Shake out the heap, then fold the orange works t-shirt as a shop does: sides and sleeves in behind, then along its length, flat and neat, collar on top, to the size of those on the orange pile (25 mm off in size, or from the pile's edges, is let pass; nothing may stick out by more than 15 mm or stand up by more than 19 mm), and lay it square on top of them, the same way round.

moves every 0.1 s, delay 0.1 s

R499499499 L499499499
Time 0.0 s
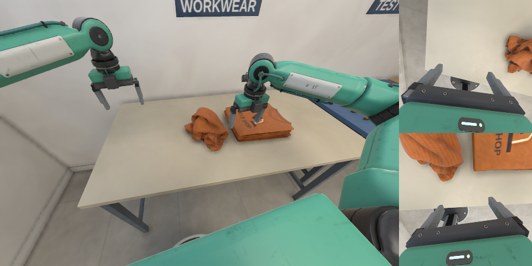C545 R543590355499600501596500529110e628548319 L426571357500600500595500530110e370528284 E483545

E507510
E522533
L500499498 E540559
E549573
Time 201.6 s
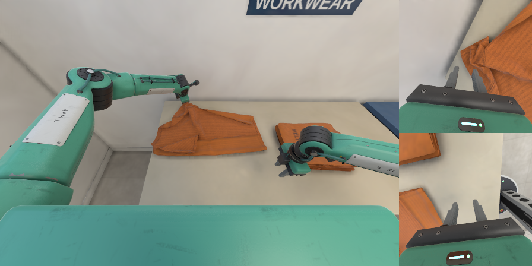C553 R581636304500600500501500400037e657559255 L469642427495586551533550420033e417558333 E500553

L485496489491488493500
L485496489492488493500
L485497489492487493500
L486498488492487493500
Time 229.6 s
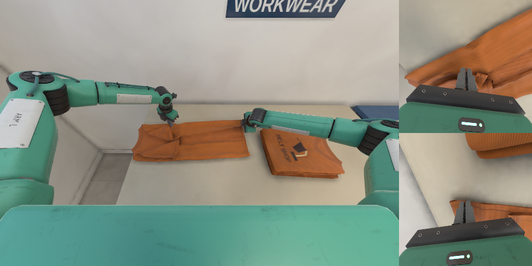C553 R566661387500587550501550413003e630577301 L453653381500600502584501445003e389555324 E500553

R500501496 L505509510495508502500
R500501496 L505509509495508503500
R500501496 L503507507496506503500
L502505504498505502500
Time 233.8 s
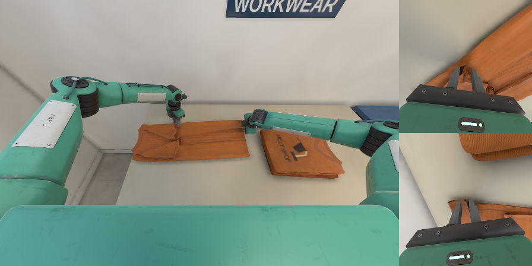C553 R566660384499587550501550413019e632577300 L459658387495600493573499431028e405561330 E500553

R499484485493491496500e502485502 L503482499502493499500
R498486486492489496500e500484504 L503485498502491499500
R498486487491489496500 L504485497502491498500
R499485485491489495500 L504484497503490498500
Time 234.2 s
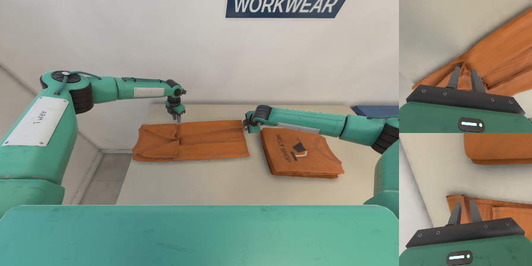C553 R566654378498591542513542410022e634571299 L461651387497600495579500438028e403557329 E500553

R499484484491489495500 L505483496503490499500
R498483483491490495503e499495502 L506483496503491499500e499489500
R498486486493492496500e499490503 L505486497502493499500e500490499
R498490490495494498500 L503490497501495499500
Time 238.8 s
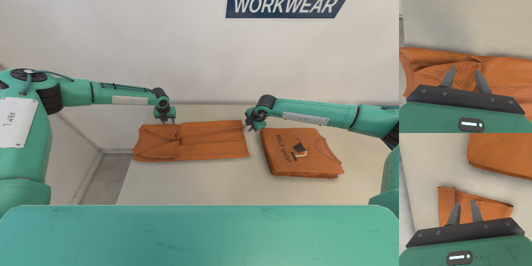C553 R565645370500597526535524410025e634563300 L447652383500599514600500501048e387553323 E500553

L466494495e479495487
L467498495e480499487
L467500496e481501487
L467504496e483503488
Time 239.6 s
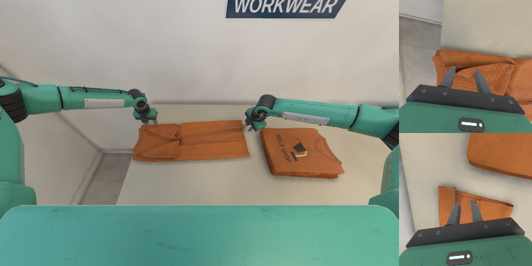C553 R566644370500597526535524410025e635562300 L423652380500599514600500501048e371550312 E500553

hold
hold
hold
L500502499
L500505499
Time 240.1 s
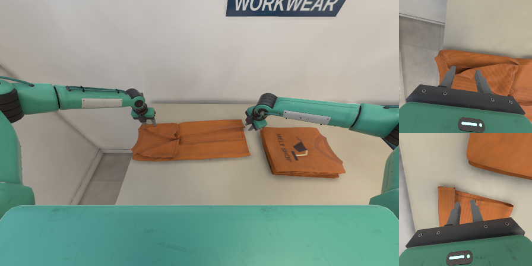C553 R566643370500597526535524410025e635563300 L421652380500599514600500501048e370550311 E500553

L500508499
L500510500
L500511500
L501512499
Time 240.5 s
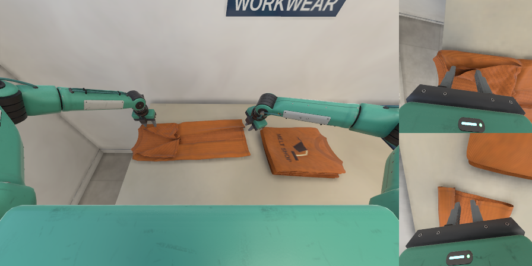C553 R566643370500597526535524410025e635563300 L421655381500599514600500501048e370552312 E500553

L501511499
L500510500
L500509500
L500506499
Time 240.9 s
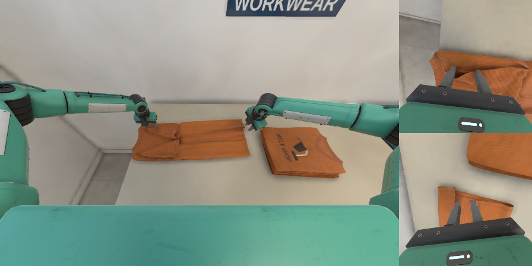C553 R565643370500597526535524410025e635563300 L421661381500599514600500501048e371555313 E500553

hold
hold
hold
L499493499
L500485499e499492500
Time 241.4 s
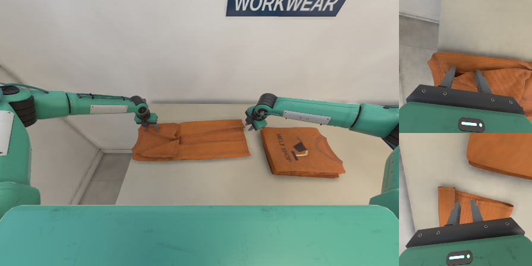C553 R565643370500597526535524410025e635563300 L421662381500599514600500501048e372556313 E500553

L501476499e499487499
L503472499e499486499
L510474499e502488501
L518477500
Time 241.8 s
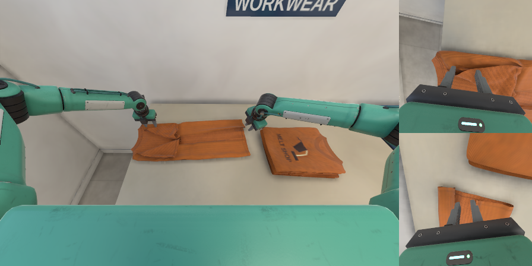C553 R566644370500597526535524410025e635563300 L422654381500599514600500501048e370551312 E500553

L524481501
L525483501
L521487500
L514491499
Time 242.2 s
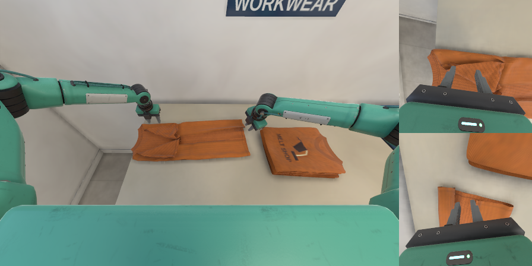C553 R565644370500597526535524410025e635563300 L430646381500599514600500501048e374548314 E500553

L507495499
hold
hold
hold
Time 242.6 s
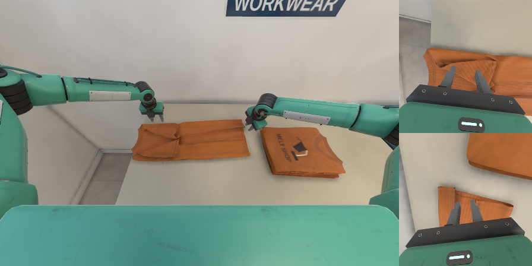C553 R565644370500597526535524410025e635563300 L434644382500599514600500501048e375547315 E500553

R500499497499496500500 L505500496500500500497
R499499493498491499500 L511501493499500500491
R499499490497486497500 L517501490498500500500e512498508
R499499487496484497503 L520501489497500500493
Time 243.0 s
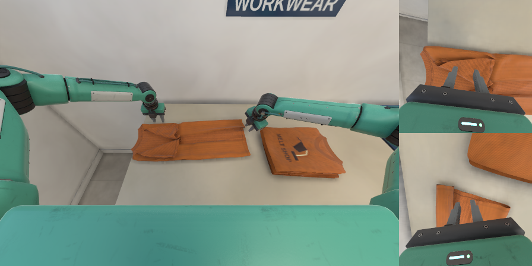C553 R565644368499597524543522412025e635563299 L437644380500599513600500501039e376547316 E500553

R499499486496482497500 L521502489497500500500
R498499485496481496500 L520503489497500500493
R498499485496481496500 L518503489498500500500
R498499485495482496500 L517503490498500500493
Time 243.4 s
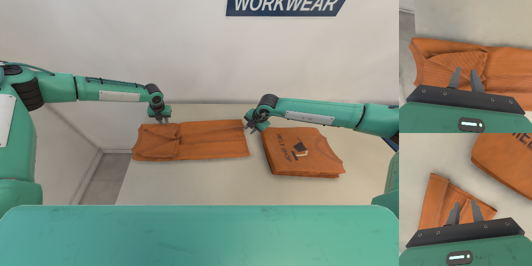C553 R565643363499598519565515426028e636561299 L446645376500600509600500501025e381546319 E500553

R499499485495482497500 L515503492497500500500
R499499485496482497500 L513503493
R499500485497482498500 L511504493498500500500
R498500485496481498500e500495501 L510504493498500500497
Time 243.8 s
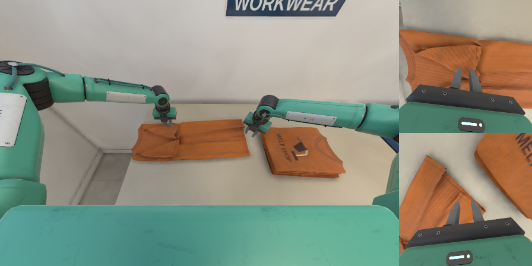C553 R564644357500599512583507444028e636560298 L452647373500600506600500501018e385548322 E500553

R498501484496481499500 L509505494e509503505
R498502484496482499500 L508505494498500499500e509503505
R499503484496481499500 L507505495
R498504483496481499503 L507506495498500500500
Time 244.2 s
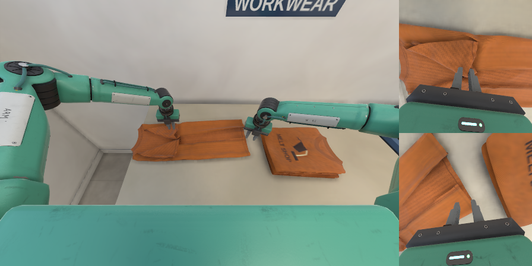C553 R564645351499600507595503468028e637559298 L456649371500600503600500501015e388549323 E500553

R498504483497481499500 L506506496
R498505483497482499500 L504506496499500500497
R499503487497486499500 L502505498499500500500
R499502490498490499500 L501503498
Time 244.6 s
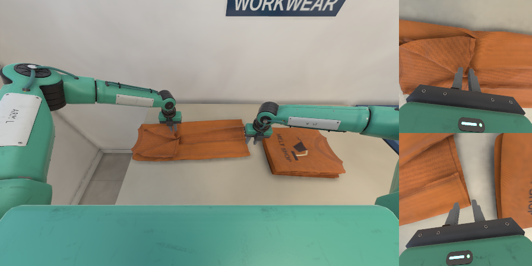C553 R563647345499600502600501494031e637559297 L458652370500600501600500501012e390551325 E500553

R499501494499495499500
L499500499
hold
hold
hold
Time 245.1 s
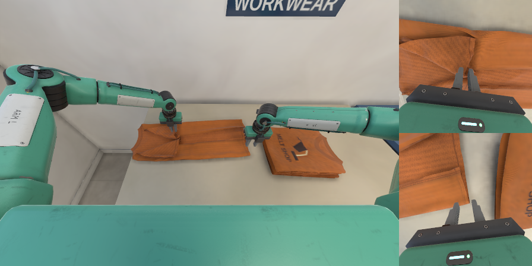C553 R563647343500600500600500501031e637559297 L458653370500600500600500501012e391552325 E500553

hold
L500502499
L500506499
L499510499
L499512499
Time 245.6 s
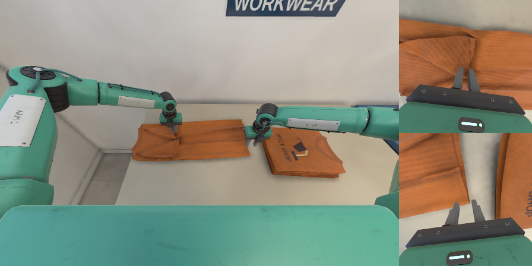C553 R563647343500600500600500501031e637559297 L458655370500600500600500501012e391552325 E500553

L500513499
L500512499
L500509499
L500506499
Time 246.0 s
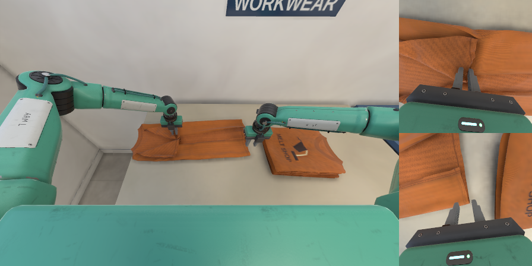C553 R563647343500600500600500501031e637559297 L458660370500600500600500501012e392556325 E500553

L499504499
L499501499
hold
hold
L499490499e501493501
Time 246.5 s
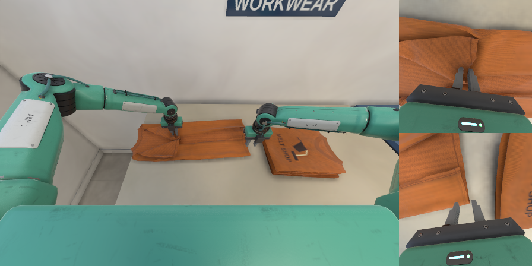C553 R563647343500600500600500501031e637559297 L458662370500600500600500501012e393557326 E500553

L500480499500500500503
L506471502
R500498499 L513469506500500500507
L522474512
